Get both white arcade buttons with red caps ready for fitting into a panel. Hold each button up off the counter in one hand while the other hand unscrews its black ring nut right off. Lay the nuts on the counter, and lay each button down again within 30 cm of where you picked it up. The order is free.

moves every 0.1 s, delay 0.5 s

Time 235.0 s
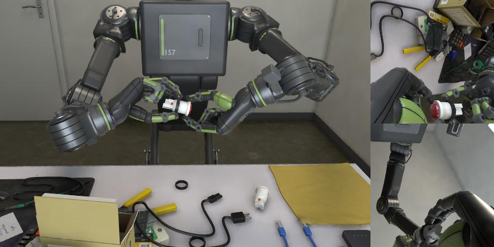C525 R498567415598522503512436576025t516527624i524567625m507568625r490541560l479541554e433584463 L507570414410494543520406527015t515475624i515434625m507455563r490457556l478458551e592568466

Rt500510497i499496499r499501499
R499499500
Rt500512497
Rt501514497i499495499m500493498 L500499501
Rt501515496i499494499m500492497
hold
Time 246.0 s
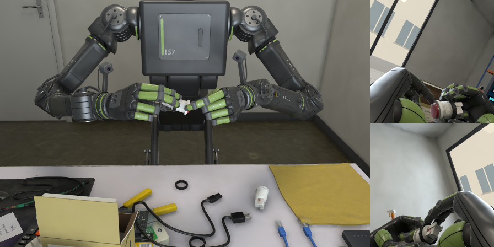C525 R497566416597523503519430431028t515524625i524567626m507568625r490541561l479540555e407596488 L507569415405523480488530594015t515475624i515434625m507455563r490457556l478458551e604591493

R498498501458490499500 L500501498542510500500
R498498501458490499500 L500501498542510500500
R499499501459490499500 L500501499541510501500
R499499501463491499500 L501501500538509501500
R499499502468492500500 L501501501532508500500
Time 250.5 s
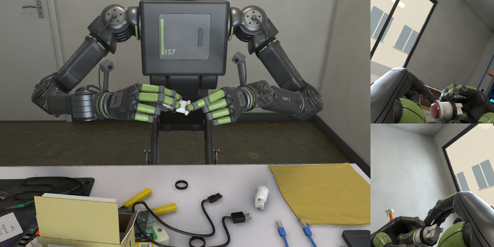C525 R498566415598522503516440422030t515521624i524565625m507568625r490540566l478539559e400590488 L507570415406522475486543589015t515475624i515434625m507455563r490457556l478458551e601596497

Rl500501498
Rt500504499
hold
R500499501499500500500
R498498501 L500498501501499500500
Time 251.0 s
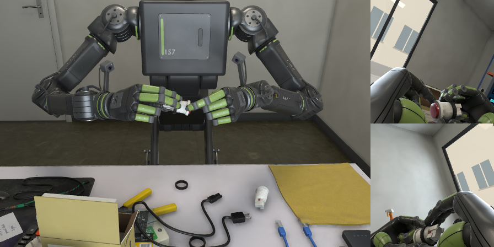C525 R498566415598522503516440422028t515523624i524565625m507567626r490540563l479539556e400590488 L508570415406522474486543589015t515475624i515434625m507455563r490457556l478458551e601596497

R498498501494498500500 L500498500507500500500
R499499501483496500500t500505499r500500499 L500499499517503500500
R499500501472494500500 L501499498527506500500
R500500501464492499500 L502500497536508500500
R500500501460491499500l500500499 L502501496541509500500
R499499501459490499500r500501499 L502500497542509500500
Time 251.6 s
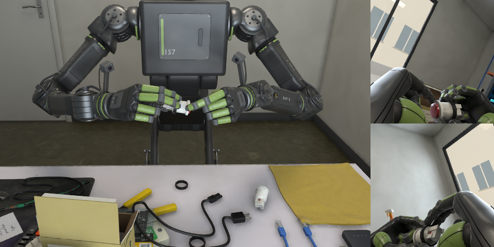C525 R497566415597522503517438423028t515523624i524565625m507567626r490541561l478540555e401591488 L507569415406522475485541590015t515475624i515434625m507455563r490457556l478458551e601596496

R499499501458490499500 L501500498542510500500
R499498501458490499500 L500501498542510500500t501475491
R499499502458490499500 L499501499542510500500
R499499502458490499500 L499500499542510501500
R500499501460490500500 L499500500540510501500
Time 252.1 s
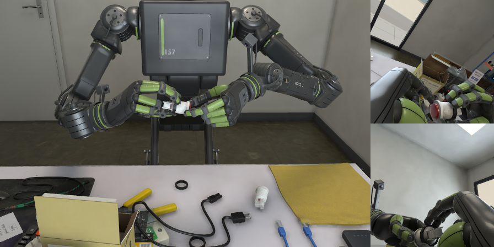C525 R497567415597523503523406475027t515523624i524565625m507567626r490541560l478540554e421600482 L507570414404527503498482598015t516475624i515434625m507455563r490457556l478458551e609575482

R500499501464491500500e515474475 L499501501535509500500
R500499501472493500500 L499501501527506500500
R500499502486496500500 L500499502514503500500
L500499502
hold
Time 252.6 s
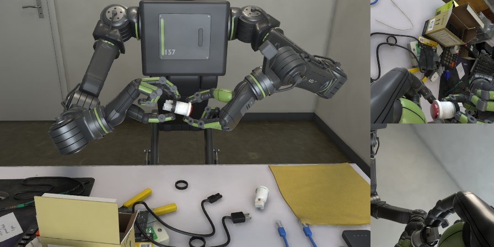C525 R497566415598522503517417553027t515523624i524565625m507567626r490542560l478540554e431588466 L507570414407507536514417554015t515474624i515434625m507455563r490457556l478458551e598567469

hold
hold
hold
hold
L500499501
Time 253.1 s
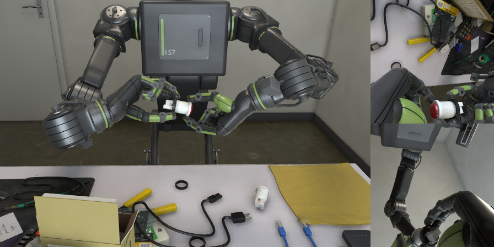C525 R497567415597522504511439578027t515523624i524565625m507567626r490542560l478540554e433583462 L507570415410493543518404523015t515474623i515434625m507455563r490457556l478458551e593566465

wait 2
R493497501
R486495500t500510499i499497500m499494498r500500499 Lt503479494i504520494
R481494500t501514497i499495499m499492497r500500498l501501499 L499499501t502481495i503518495
R481495501t501514497i499494499r500501498l501501498 Lt502483495i503516495
R488496501t501515496i499493498m500490496r500501498l500501498 Lt502484496i502516495e492509500
Rr500501498 Lt502485496i502515495e486517500
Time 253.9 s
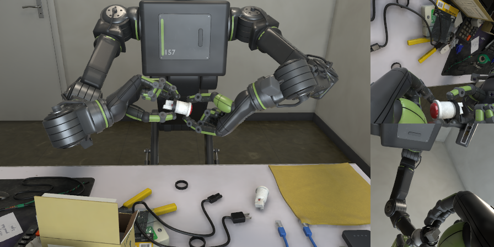C525 R496567415597522504511438578027t515523624i524565625m507567626r490542560l478540554e433583462 L507570414410494543518405524015t515474623i515434625m507455563r490457556l478458551e592566465

Rt500515497i499493498m500491497 L500499501i501514496e483519500
Le481519500
Lt502486497e480517500
Le478516500
Lt501486497e477514500
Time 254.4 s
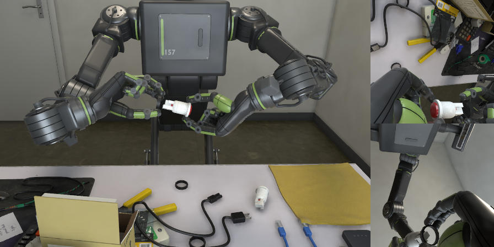C525 R488565415597522504511439578026t515524624i524564625m506566625r490543557l478542552e429581462 L507570414410494543518405524015t515475624i516433626m507455563r490457556l478458551e590570465

Li502513497e476513500
R499501502501502501500 L500499502499499499500e481511501
R497505505504506505500 L503502503497497497500t500487497e494509504
R496509508508511509500 L506506506495494494500
R497515511512516512500 L510510509492490490500
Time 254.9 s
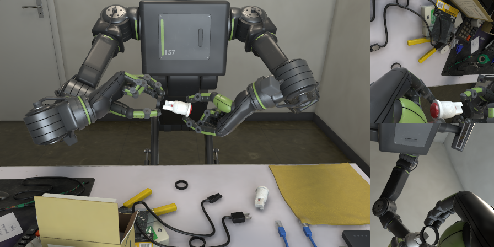C525 R488565415597522504511439578026t515524625i524564625m506566625r490543556l478542551e429581462 L507570414410494543518404523015t516475624i515433625m507455563r490457556l478458551e579579466

R499519512514519515500 L514514511489487486500
R500521513516520516500 L517519513486483482500
R500522513517521517500 L518522514485481480500
R500523513517522517500e470504530 L518523516484480479500
R500523512516522517500e472498526 L518523516484480479500
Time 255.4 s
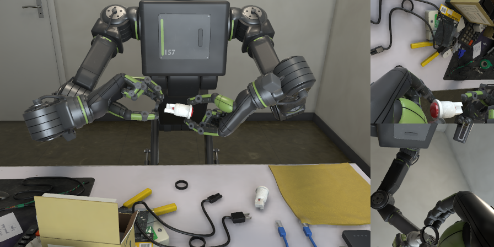C525 R487568416595532495526434570026t515524625i524564625m506566625r490543556l478542551e421588470 L509573415407503537509405530015t515474624i515433626m507455563r490457556l478458551e578586470

R500522511516522517500e472491520 L517523516484480479500
R500523511517522518500e474486513 L516524515484480479500
R501523511517522518500 L516525515484480479500
R502523511517521517500 L516525515484480479500
R501523511517521517500 L516525514484479479500
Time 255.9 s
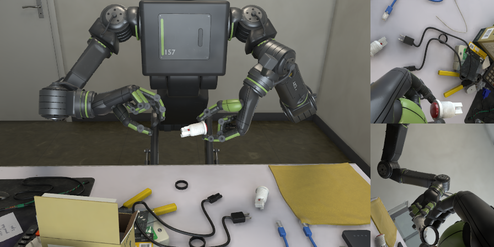C525 R486583422572565476569434529026t515524625i524564625m506566625r490543556l478542551e403592487 L518586421410543498462421549015t515474624i515433626m507455563r490457556l478458551e592592483

R501522509516521516500 L514524513485480480500
R501519507513518514500e520516493 L511520511487484483500
R502516506511516512500e548546502 L509517509489487486500e484517513
R501517506511515512500e565556509 L509517508491488488500e481521520
R499520506511514511500e564545510 L507519507492489490500e483518521
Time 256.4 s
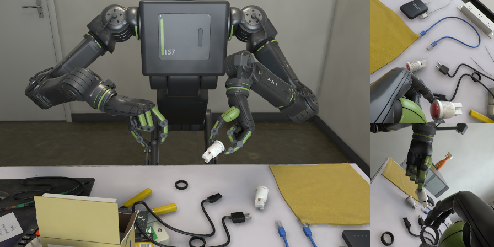C525 R485597428535591479589460479026t515524625i524564625m506566625r490543556l478542551e394585489 L529601428442566452419461544015t515474624i515433626m507455563r490457556l478458551e594598491

R500523505509511509500e548529511 L505521505494492492500e487515520
R500528504505506506500e524517514 L502522503e492513522
R499528503 L501520502499499499500e495510520
R500523502 L500515501e496507515
R500515501 L500509501e497504510
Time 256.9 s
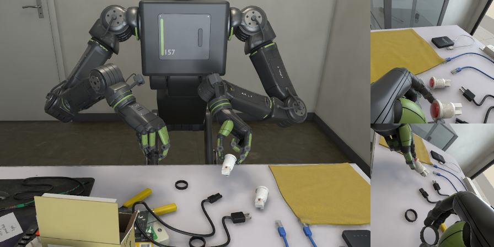C525 R485608432507600494583491445026t515524625i524564625m506566625r490543556l478542551e418604491 L536612432478565427403494524015t515474624i515433626m507455563r490457556l478458551e586607499

R500506500 Le498502505
R500501500 L500500500
hold
hold
L500499501
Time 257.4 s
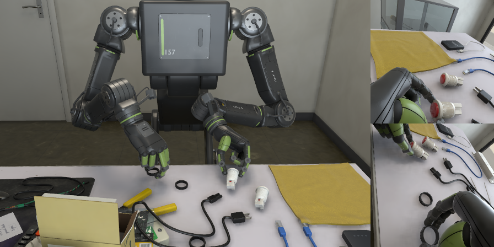C525 R484622433500600500579500438026t515524625i524564625m506566625r490543556l478542551e423610498 L537623433486563424402501519015t515474624i515433626m507455563r490457556l478458551e583611508

Lt501489498i502512497
R500500501 Lt500496499i501505499
R500502501 Lt500501500i500499500
R500504501 Lt500503500i500497500
R500504500 Lt500504500i500495500
R500503500 Lt500508500i500491500m500501504r500501504l501502502
R500499501t500516496i499495499l500500499 Lt500505500i500494500m500501506l500501503
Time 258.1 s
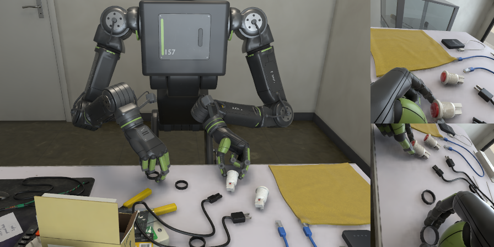C525 R484623433500600500579500438026t515524625i524564625m506566625r490543556l478542551e423610498 L537623433485563424402500519016t515475624i515433626m507455563r490457556l478458551e583612509

Lm499500506r501503504l501502505
Lm499500506r500501505l500501504
Lm500500505r500501505l500500502
Lm500501504r500499503l500500502
Lr500500502
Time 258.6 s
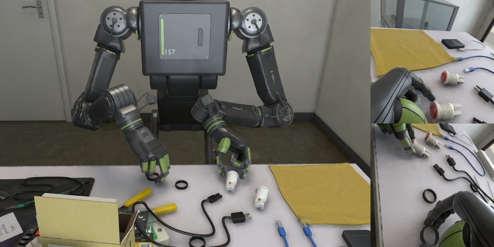C525 R484624433500600500579500438026t515524625i524564625m506566625r490543556l478542551e423610499 L537623433485563423402500519026t515482624i515424626m507456565r490458558l478459552e583612509

Rt500509498i500497499m500495498 L500496502t500510500i500490499m500500501
Rt500501500i500499500m500499500 L501491505t500518500i500482499r500500501l501500501e496504508
R500496500t500498500i500502500m500502500 L502483509i500485500e491507514
R500490500t500496500i500504500m500504500 L502474513l500500501e487508517
R500482500t500492500i500512500m500510500r500499502l500499501 L503465514e482509516
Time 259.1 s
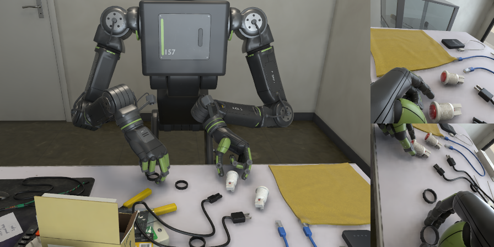C525 R484624433500600500579500438026t515524624i524564626m506566625r490543556l478542551e423610499 L537623433485563424402500519027t515483624i515423626m506457573r490460565l478460557e583612509

R499473500t500481500i500523500m500520500r500497503l500499503 L503459514e474510515
R495465498t500480500i500525500m500523500r500499503l501498506 L503458513l501501501e468509511
R488461495r500499506l501500504 L503460511e470505503
R482460493l500500502 L502468508e475503498
R479459493r500499504l500500502e497485477 L501478505e480502497
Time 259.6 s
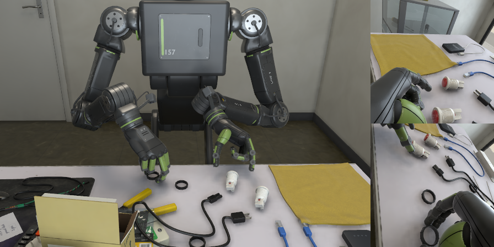C525 R484621433500600500579500438033t515520625i524567626m507570625r490543556l478542551e423609497 L537614437485563424402500519054t515500624i515406626m506456574r490460566l478460559e577615515

R479461493501500500500e499485478 L501487503e488501499
R482466493r500500502e498485480 L501494502
R486473494l500500502e497487484
R490481497e498491490
R494488499l501500501
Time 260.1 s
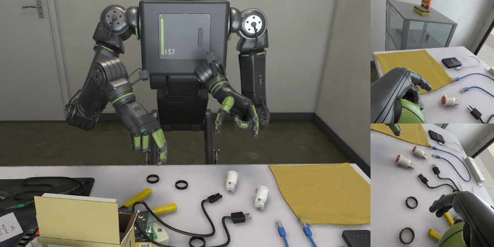C525 R478602430500600500579500438080t515499625i524594626m507594626r490540563l478540556e422602485 L539595443485563424402500519054t515501624i515406626m506456574r490460566l479461560e563618517

Rl501499501
hold
hold
hold
hold
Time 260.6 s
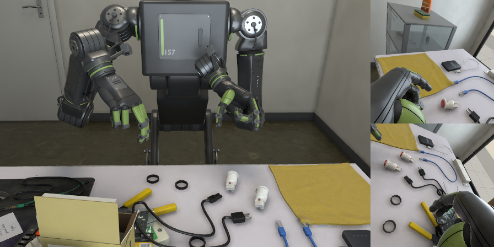C525 R469587427500600501579500438080t515499625i524595626m507595626r490540566l478540559e421596478 L539592444485563424402500519054t515501624i515406626m506456574r490460566l479461560e561618517

R501499500 L501498500
hold
R501499500
hold
hold
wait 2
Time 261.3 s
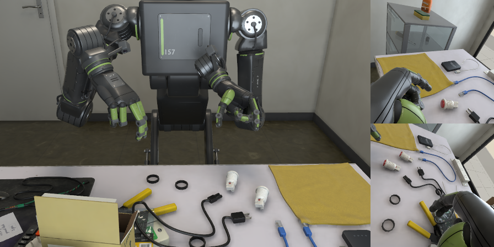C525 R469587427500600501579501438080t515499625i524595626m507595626r490540566l479539560e421596478 L539592443485563424402500519054t515501624i515406626m506456574r490460566l479461560e561618517

hold
L501499501
hold
hold
hold
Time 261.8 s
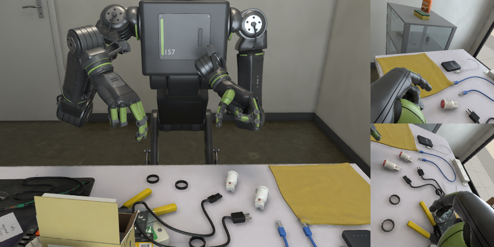C525 R469587427500600501579501438080t515499625i524595626m507595626r490540566l479539560e421596477 L539592443485563424402500519054t515501624i515406626m506456574r490460566l479461560e561618517

hold
hold
hold
hold
hold
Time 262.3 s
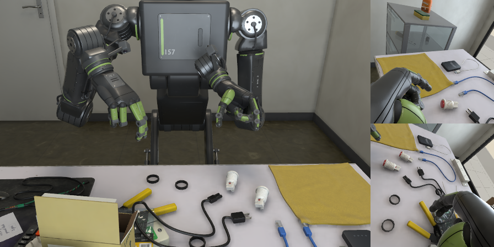C525 R469587427500600501579500438080t515499625i524595626m507595626r490540566l479539560e421596477 L539592443485563424402500519054t515501624i515406626m506456574r490460566l479461560e561618517

done
